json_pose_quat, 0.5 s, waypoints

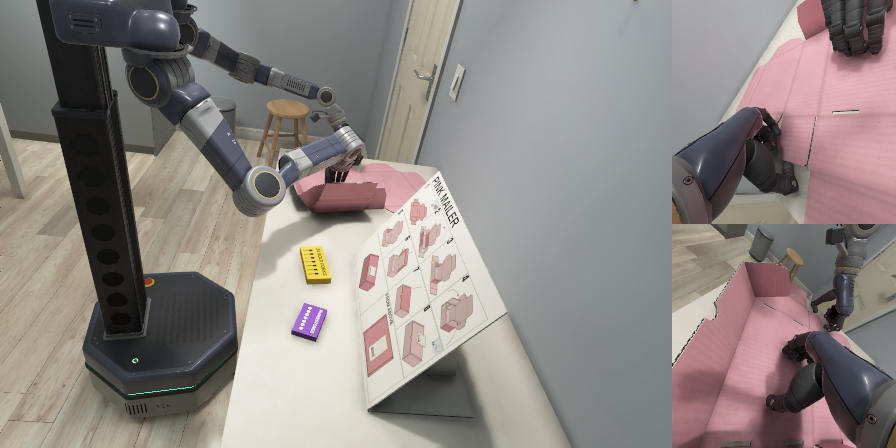R 518 -58 17, 0 -1 -100, 20 98 -1, 70, tips 15 7 124, 21 93 125, 5 89 124, -12 94 122, -27 94 108. L 634 152 -1, 7 -3 -100, -66 75 -7, 29, tips 15 -17 107, 16 -77 108, 6 -44 74, -10 -40 66, -22 -39 60. Base. Camera 178 -1123 660, 28 78 -56, 96 -24 15
{"right": {"position": [0.518, -0.058, 0.017], "rotation": [0.002, 0.102, 0.995, -0.004], "gripper": 0.070, "thumb": [0.015, 0.007, 0.124], "index": [0.021, 0.093, 0.125], "middle": [0.005, 0.089, 0.124], "ring": [-0.012, 0.094, 0.122], "little": [-0.027, 0.094, 0.108]}, "left": {"position": [0.634, 0.152, -0.001], "rotation": [0.028, -0.352, 0.935, -0.026], "gripper": 0.029, "thumb": [0.015, -0.017, 0.107], "index": [0.016, -0.077, 0.108], "middle": [0.006, -0.044, 0.074], "ring": [-0.010, -0.040, 0.066], "little": [-0.022, -0.039, 0.060]}, "base": [0.000, 0.000, 0.000]}

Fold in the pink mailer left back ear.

{"right": {"position": [0.517, -0.062, 0.002], "rotation": [-0.003, 0.102, 0.995, -0.015], "gripper": 0.076, "thumb": [0.015, 0.002, 0.125], "index": [0.021, 0.092, 0.125], "middle": [0.004, 0.093, 0.125], "little": [-0.028, 0.096, 0.107]}, "left": {"position": [0.635, 0.153, -0.006], "rotation": [0.028, -0.353, 0.935, -0.026], "gripper": 0.028, "thumb": [0.016, -0.017, 0.107], "index": [0.016, -0.077, 0.107], "little": [-0.021, -0.039, 0.060]}}
